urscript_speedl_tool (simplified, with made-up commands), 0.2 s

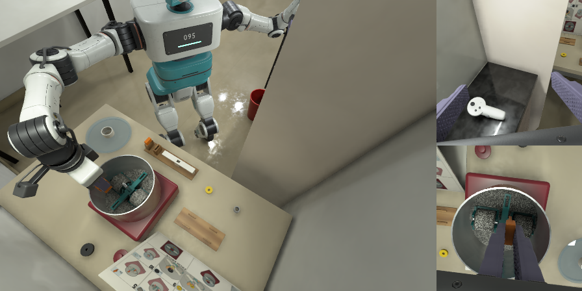R -284 582 188, 0 100 0, -84 0 55, 13. L 389 490 717, -8 52 -85, -100 -6 5, 128. Base. Camera 1627, 7 87 49, 100 -8 0

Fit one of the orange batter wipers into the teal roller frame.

right: speedl(in_tool([0.072, -0.030, 0.086, 0.01, 0.00, 0.05]), a=5)
right: rq_move(255)
left: speedl(in_tool([0.000, 0.000, 0.000, 0.00, 0.00, 0.00]), a=5)
left: rq_move(0)
set_base([0.000, 0.000, 0.00])
